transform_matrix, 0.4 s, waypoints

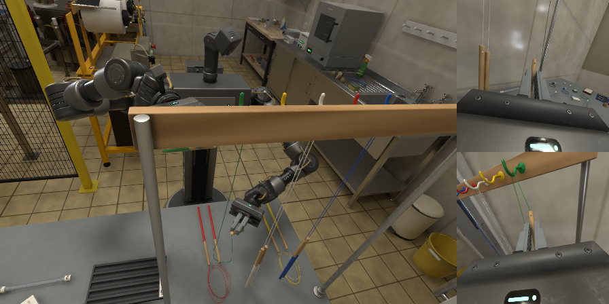R 691 -142 659, 91 41 -2, 41 -91 0, 8. L 666 -11 280, 73 -64 22, -66 -75 0, 8. Base. Camera 1032 -205 922, -73 26 -63, 23 96 12
right matrix: 0.021 0.406 0.914 0.691 0.007 -0.914 0.406 -0.142 1.000 -0.002 -0.021 0.659; gripper: 0.008
left matrix: -0.169 -0.659 0.733 0.666 0.145 -0.752 -0.643 -0.011 0.975 -0.003 0.223 0.280; gripper: 0.008
base: 0.000 0.000 0.000

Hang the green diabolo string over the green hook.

right matrix: -0.089 0.532 0.842 0.685 -0.049 -0.846 0.530 -0.143 0.995 0.006 0.101 0.551; gripper: 0.000
left matrix: -0.236 -0.684 0.691 0.679 0.218 -0.730 -0.648 -0.019 0.947 -0.002 0.321 0.282; gripper: 0.000
